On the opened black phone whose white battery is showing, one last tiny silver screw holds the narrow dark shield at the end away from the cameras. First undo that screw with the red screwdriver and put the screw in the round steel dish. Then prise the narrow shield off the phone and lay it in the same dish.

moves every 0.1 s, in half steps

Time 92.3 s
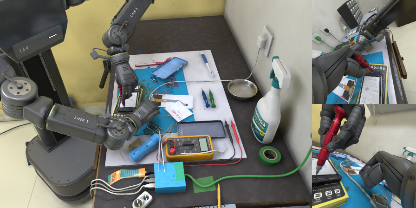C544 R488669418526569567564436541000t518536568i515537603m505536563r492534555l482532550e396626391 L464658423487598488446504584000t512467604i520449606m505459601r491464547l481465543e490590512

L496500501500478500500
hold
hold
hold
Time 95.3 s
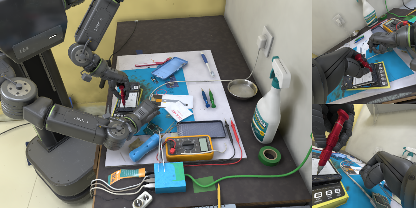C544 R488669418527569567564435541000t518536568i515537603m505536563r492534555l482532550e396627391 L463658423507598484403504478000t514467604i520449606m505459601r491464547l481465543e469569473

L496500499500458500500e463488464
L498500498502464500500e466488470
L498500498502472500500
L498500500500482500500e481496483
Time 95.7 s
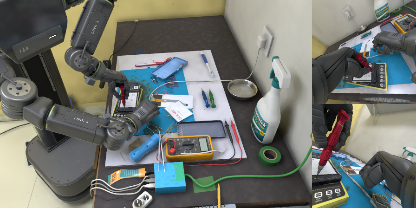C544 R488669418527569567564435541000t518536568i515537603m505536563r492534555l482532550e396627391 L463658423511599487410504457000t514467604i520449606m505459601r491464547l481465543e464567468

hold
hold
hold
hold
L498494502
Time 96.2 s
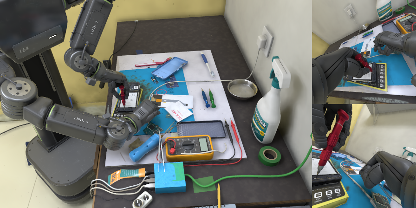C544 R488669418527569567564435541000t518536568i515537603m505536563r492534555l482532550e396626391 L463658423511598486411504454000t514467604i520449606m505459601r491464547l481465543e462566467

L498490502500502500500e492488499
L500486502500512500500e491482506
L500486502500526500500
L501490504500550500500
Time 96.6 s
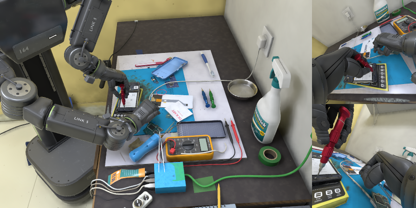C544 R488669418527569567564435541000t518536568i515537603m505536563r492534555l482532550e396627391 L463656423510598486408504461001t516467604i520449606m505459601r491464547l481465543e461564468

L503494504500572500500
L503496506500596500500e557500569
L505498505500612500500e583520597
L503498506500624500500t503483493e611554630
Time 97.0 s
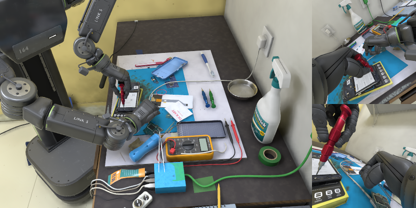C544 R488669418527569567564435541000t518536568i515537603m505536563r492534555l482532550e396626391 L463656423503599483400503503001t516468604i520448606m505459601r491464547l481465543e468562477

L505498503498628500500e618584657
L505494503498632500500e609606673
L507492503498632500500e584612672
L509492504498632498500e551582643
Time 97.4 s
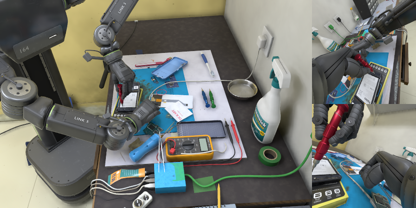C544 R488669418527569567564436541000t518536568i515537603m505536563r492534555l482532550e396626391 L464656423489599488433501574001t515467604i520449606m505459601r491464547l481465543e485576501

L509494504496628499500e523544602
L506494501496616501500e504496552
L504492499494598501500e495478515
L505492495494584501500e501502504
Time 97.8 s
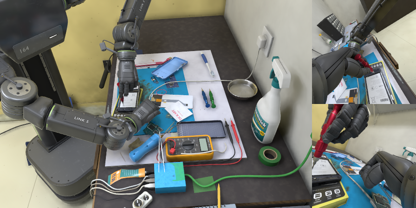C544 R488669418527569567564436541000t518536568i515537603m505536563r492534555l482532550e396626391 L464656425484599497489502599001t515467604i520449606m505459601r491464547l481465543e487579514

L505494493496584501500e516568509
L503496495496594501500
L502498500498608502500
L498498502496622503500
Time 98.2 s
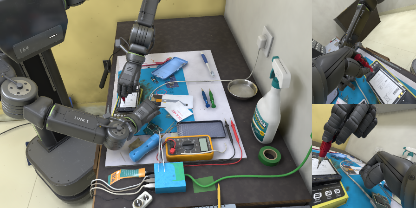C544 R488669418526569567565436541000t518536568i515537603m505536563r492534555l482532550e396626391 L466655424484599505538502592001t515467604i520449606m505459601r491464547l481465543e490590514

L494500503497628505500t503483493
L492504503497632505500e492552400
L492506503498628502500e482528389
Re505502503 L492504503498612502500e476500393
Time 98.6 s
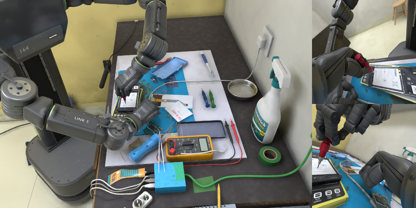C544 R488669418526569567564436541000t518536568i515537603m505536563r492534555l482532550e396626391 L466656425489598514589504546001t515467604i520449606m505459601r491464547l481465543e489600502

L494502503500592500500e474480403
L494500503500566500500e476464423
L496500503500542498500e480460445
L498500502500522498500
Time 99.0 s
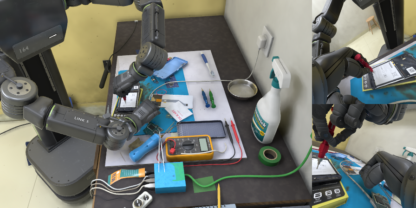C544 R488669418527569567564435541000t518536568i515537603m505536563r492534555l482532550e396626391 L465657425494598516599505511001t514467604i520449606m505459601r491464547l481465543e486596489

hold
hold
hold
hold
L495498497498500500500
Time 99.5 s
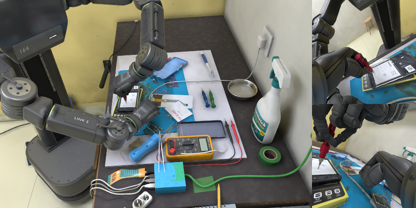C544 R488669418527569567564436541000t518536568i515537603m505536563r492534555l482532550e396626391 L465657425494598517600504509001t514467604i520449606m505459601r491464547l481465543e485594488

L494498491496500501500
L493498483
L492498479498498498500
L492500479498494498500
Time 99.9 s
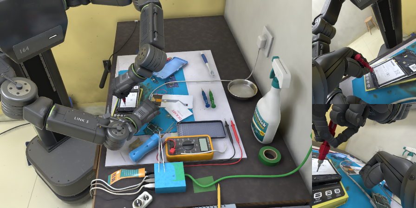C544 R488669418527569567564436541000t518536568i515537603m505536563r492534555l482532550e396626391 L465657423494599515599504509001t514467604i520449606m505459601r491464547l481465543e485595486

L492500481500490498500t503484493
L496502489500488500500
L497502494500486500500
L498502498500488500500e501498504
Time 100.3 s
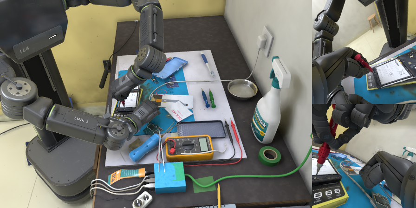C544 R488669418527569567564435541000t518536568i515537603m505536563r492534555l482532550e396626391 L464657421493599514599504516000t513467604i520449606m505459601r491464547l481465543e484595486

L498500500500490500500
hold
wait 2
L498500502
L499500504
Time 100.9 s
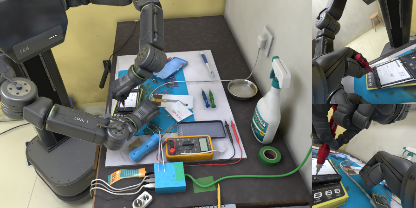C544 R488669418527569567564436541000t518536568i515537603m505536563r492534555l482532550e396626391 L464657421493599514598504519000t513467604i520449606m505459601r491464547l481465543e485594486

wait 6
L496500501
hold
hold
L498500500
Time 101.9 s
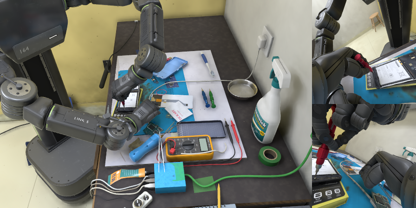C544 R488669418527569567564436541000t518536568i515537603m505536563r492534555l482532550e396626391 L464658421493599514598504519000t513467604i520449606m505459601r491464547l481465543e485595487

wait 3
L498500502
L498502502500498500500
L498502502500494500500
L498502500500488500500
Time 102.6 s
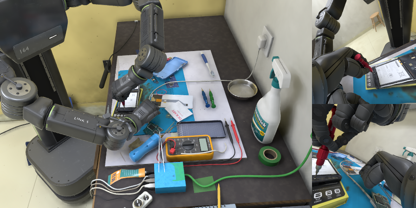C544 R488669418527569567564435541000t518536568i515537603m505536563r492534555l482532550e396626391 L464658421493599514598504521000t513467604i520449606m505459601r491464547l481465543e485595487

L498500500500480500500
L500500502500474500500t505485494
L500500502500470500500
L500500502500470500500
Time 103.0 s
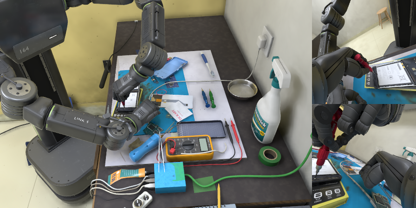C544 R488669418527569567564435541000t518536568i515537603m505536563r492534555l482532550e396626391 L464658421491599513594504534000t513467604i520449606m505459601r491464547l481465543e486595490

L498500502500468500500
L498500502500468500500
L498500502500468500500
L500500502500468500500
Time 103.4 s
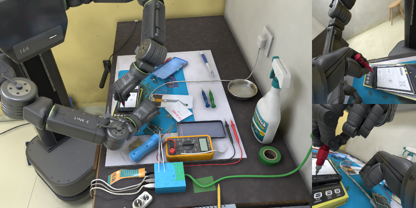C544 R488669418527569567564435541000t518536568i515537603m505536563r492534555l482532550e396626391 L464658421489599511587504550000t513467604i520449606m505459601r491464547l481465543e487594495

L500500502498468500500
L500500502498468498500
L498500502500468500500
L498500502500468500500
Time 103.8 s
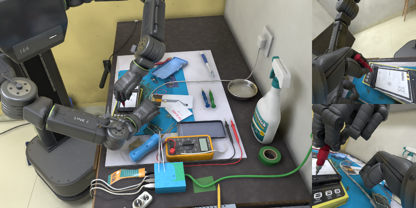C544 R488669418527569567564436541000t518536568i515537603m505536563r492534555l482532550e396626391 L465658421487599509577504564000t513467604i520449606m505459601r491464547l481465543e489593500

L498500502500468500500
L498500502500468500500
L498500502500468500500
L498500502500468500500
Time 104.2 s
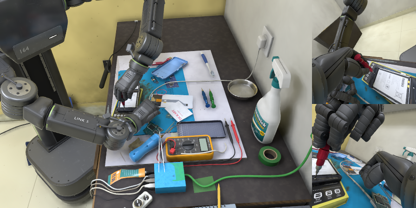C544 R488669418527569567564436541000t518536568i515537603m505536563r492534555l482532550e396626391 L465658421485599507564504577000t513467604i520449606m505459601r491464547l481465543e489591504

L498500502500468500500t506485494
L498500502500470498500
L498500502500472500500
L498500502500478500500
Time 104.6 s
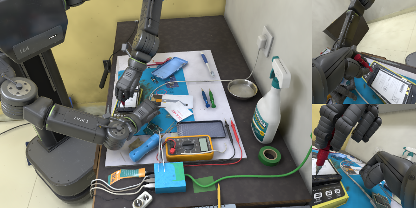C544 R488669418527569567564435541000t518536568i515537603m505536563r492534555l482532550e396626391 L465658422485599504551504586000t513467604i520449606m505459601r491464547l481465543e489589507

L498500500500486500500
hold
hold
hold
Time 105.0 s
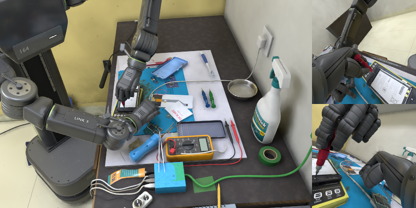C544 R488669418527569567564436541000t518536568i515537603m505536563r492534555l482532550e396626391 L465658422484599504547504588000t513467604i520449606m505459601r491464547l481465543e489587508

hold
L498500502500494500500
L498500502500486500500
L498500502500478500500e499492508
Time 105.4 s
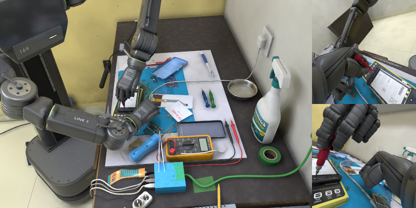C544 R488669418526569567564436541000t518536568i515537603m505536563r492534555l482532550e396626391 L465658422484599503544504590000t513467604i520449606m505459601r491464547l481465543e489587508

L496500503500472500500
L498500502500470500500e498484509
L496500503500468500500e497480505
L496500503500466498500e494476501
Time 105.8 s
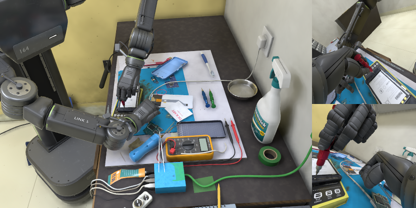C544 R488669418527569567564436541000t518536568i515537603m505536563r492534555l482532550e396626391 L465658422484599500528504596000t513467604i520449606m505459601r491464547l481465543e488584510

L496500503500466498500
L496500501500466498500e490466492
L496500501500466500500
L496500503500466500500e490468488
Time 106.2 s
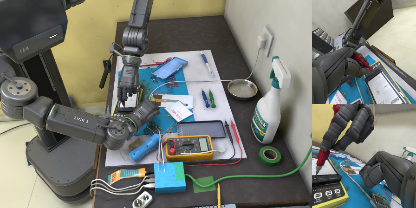C544 R488669418527569567564436541000t518536568i515537603m505536563r492534555l482532550e396626391 L465658422485599497510504599000t513467604i520449606m505459601r491464547l481465543e487578509

L496502503500468500500e495486495
L494502503500468500500e509522515
L496500503500466500500
L498500502500464500500t507484493i496518492
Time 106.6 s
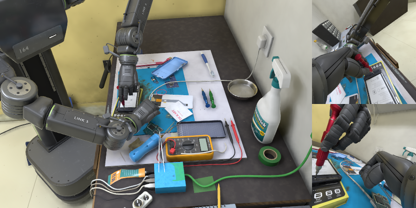C544 R488669418527569567564435541000t518536568i515537603m505536563r492534555l482532550e396626391 L464658422485599495495504600000t513467604i520449606m505459601r491464547l481465543e487578510

L500500502500464500500
L498500500500464500500
L498500500500466500500t505484493
L498500500500466500500t502483493
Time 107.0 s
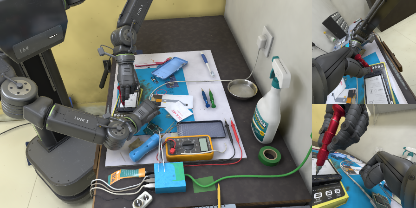C544 R488669418527569567564436541000t518536568i515537603m505536563r492534555l482532550e396626391 L465658422486599492474504596001t518468604i515449605m504460600r491464547l481465543e489584513

L498500502500464498500t499483493
L496500503500464498500
L496500503500462500500
L496500501500462500500
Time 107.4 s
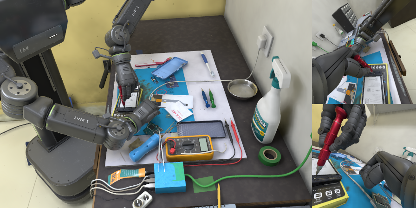C544 R488669418527569567564436541000t518536568i515537603m505536563r492534555l482532550e396626391 L465658423488599490458504591001t516468604i515449605m504460600r491464547l481465543e489587512

L496500501500462500500t500483494i502518493
L496500501500460500500
L496500503500460500500
L496500503500458500500
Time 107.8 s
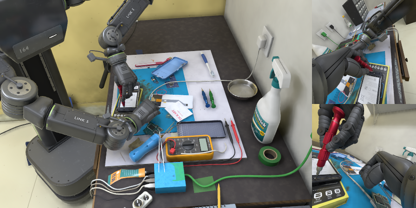C544 R488669418526569567564436541000t518536568i515537603m505536563r492534555l482532550e396626391 L464658423490599487437504578000t511467604i522450605m505459601r491464547l481465543e490590509

L496500501500458498500t505483493i495516494m500502500e494502458
L496500501500456498500e491490451
L494500501502456498500t507482493i495516494
L494500501502454500500i495517493e488482447
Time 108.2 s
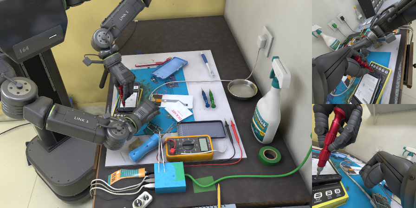C544 R488669418527569567564436541000t518536568i515537603m505536563r492534555l482532550e396626391 L464658423494599485421504561000t511467604i523450606m505460601r491464547l481465543e489589503

L494500503502454500500e483476442
L494500503500454500500e479466441
L496500501500454500500e474464438
L496500501500454500500e473464440
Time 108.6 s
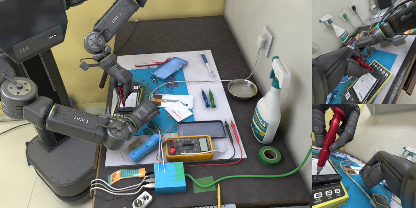C544 R488669418527569567564436541000t518536568i515537603m505536563r492534555l482532550e396626391 L464658423498599484408504539000t511467604i521450606m505460601r491464547l481465543e486585494

L496500501500454500500t508482492i496518492e466460437
L496500501502454500500e459454434
L496500499502454498500e456450435
L496498499502454498500e452454436
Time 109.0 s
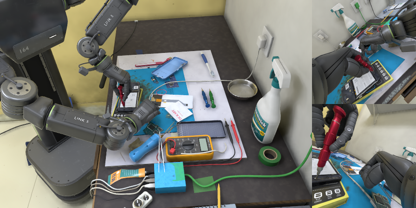C544 R488669418526569567564435541000t518536568i515537603m505536563r492534555l482532550e396626391 L464658423502599484401504514000t512466604i526452605m505460601r491464547l481465543e480578485

L496498499500454498500e453458442
L496498501500454500500t509483493i490517492e454464448
L496500501500454500500e454470451
L496498501500454500500e455476455
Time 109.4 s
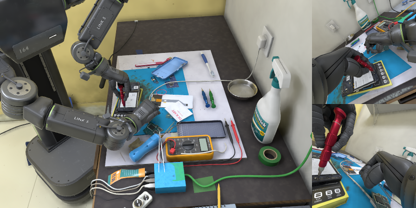C544 R488669418527569567564435541000t518536568i515537603m505536563r492534555l482532550e396626391 L463658423506599485401504489000t512466604i525451606m505460601r491464547l481465543e473571476

L496500499500454500500t510482492i491519492e458480457
L496500499500456500500e458484459
L496500499500456500500e463488462
L496500501500462500500e468492469
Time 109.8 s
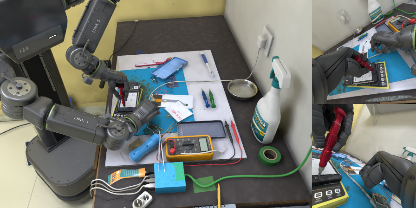C544 R488669418527569567564435541000t518536568i515537603m505536563r492534555l482532550e396626391 L463658423509599487406504465000t513466604i525451606m505460601r491464547l481465543e466568470

L498500500500468500500
L498500500500480500500t510481491i492519491
hold
L498500500500496500500
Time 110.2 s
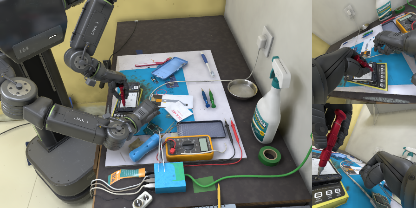C544 R488669418527569567564435541000t518536568i515537603m505536563r492534555l482532550e396626391 L463658423511599488411504455001t517468604i517449607m505461601r491464547l481465543e463567467

Lt507480491i498520492
Lt501480492
Lt496481492i502519492
Lt493487493i503507497
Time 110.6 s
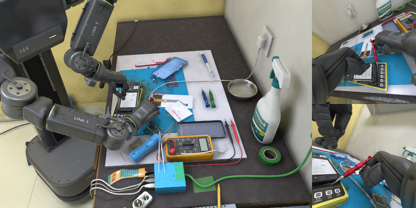C544 R488669418527569567564435541000t518536568i515537603m505536563r492534555l482532550e396626391 L463658423511599488411504454000t523457601i515459603m504461601r491464547l481465543e463568467

Lt492491496i503504499
Lt489509504i504495502m501495504r500503508l501502507
Lt488506504i503500501m501497504e491494496
Lt489504502i501499500m500496503
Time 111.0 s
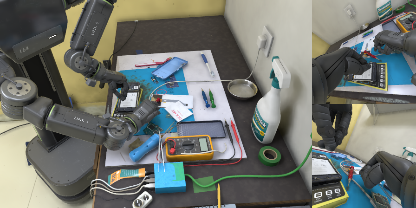C544 R488669418527569567564435541000t518536568i515537603m505536563r492534555l482532550e396626391 L463658423511599488411504454000t524461603i519455605m505458604r491466554l482467549e463568467

Lt490495498i500505498m500502499r500499500l500500501e486492492
Lt490500500i500503499m500500499r500500497l501500498
Li500502500m500501500
Lt490502501i500502500m500499501r500500498l500500498
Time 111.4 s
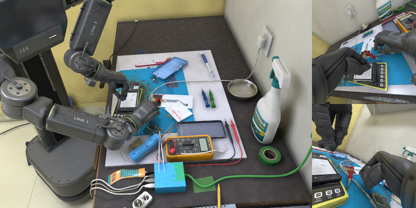C544 R488669418527569567564435541000t518536568i515537603m505536563r492534555l482532550e396626391 L463658423511599488411504454000t523461603i520455606m505458603r492466552l483467548e462566466

Lt490501500r500499498
L500496502500502500500t493502499i500501499r500499499
L508490509502508502500t496506500i500497500m500494501r500500501e498486509
L517480515507516503500t498515501i501487501m500486501r500501502l500500501e504474524
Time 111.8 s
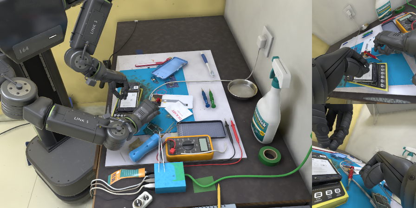C544 R488669418527569567564435541000t518536568i515537603m505536563r492534555l482532550e396626391 L463658423510599488411504455000t515465603i520454606m505457604r492466551l482467547e462565467

L531468527509528506500t498519501i500484500m500482501r500501504e514464544
L541458535513538506500m500486500l500500501e526460564
L548456542513544504500r500500502l500500501e533460577
R496496503 L551458544511548502500l501500501e532464584
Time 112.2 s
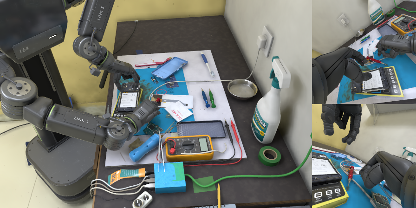C544 R488669418527569567564435541000t518536568i515537603m505536563r492534555l482532550e396626391 L470652428505600493403504475032t513483604i520438606m505439605r492467555l482467548e464559475

R494484501 L553462545508550499500l501500501
R492468499 L553464545505550495500l500500501
R489446498 L553468547503550493500l500500502
R487432498 L551470547502550491500e547504611
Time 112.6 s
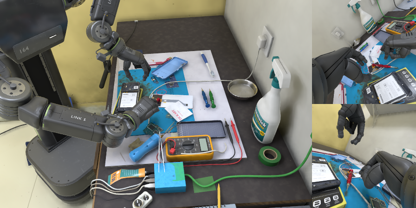C544 R487664418527569567564436541000t518536568i515537603m505536563r492534555l482532550e394624388 L479646435506600495400506503033t513484604i520438606m505439605r492467555l482467550e469554490

R487432498 L551472547501550492500e558528628
R490442500 L553474547500550490500e565548641
R492458499 L555476547498550488500e555562646
R494470499 L553478547498550488500e546574652
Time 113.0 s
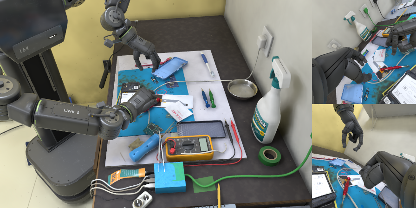C544 R486655417527569567565436541000t518536568i515537603m505536563r492534555l482532550e391618382 L487642443509599493405511530033t513484604i520438606m505439605r492467555l482467550e478559511

L553478545496548489500e535590656
L551478546496548487500e520598655
L553480547496548487500e505604650
L553480547496550487500e490608642
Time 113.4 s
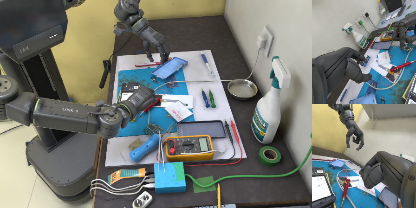C544 R485654417527569567564436541000t518536568i515537603m505536563r492534555l482532550e390617382 L496639450512598488418517554033t513484604i520438606m505439605r492467555l482467550e483573536

L553480547494550487500e477608628
L551480546494548487500e469600609
L544484539494540489500e469580587
L536486532496532491500e474562560
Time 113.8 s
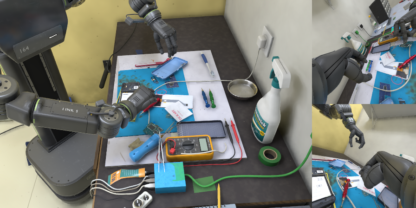C544 R485654417527569567564436541000t518536568i515537603m505536563r492534555l482532550e391617382 L504636456514597481435524572033t513484604i520438606m505439605r492467555l482467550e478589555

L524490522499522492500
L517492515499516494500
hold
hold
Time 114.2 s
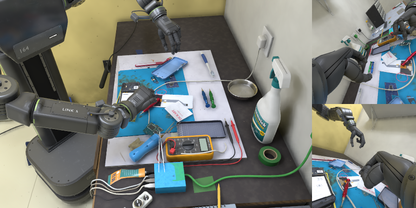C544 R485654417527569567564436541000t518536568i515537603m505536563r492534555l482532550e391617382 L507636458516597479442526577033t513484604i520438606m505439605r492467555l482467550e476595560

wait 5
L496498499
hold
hold
hold
hold
Rt499501508i499510503m500500504
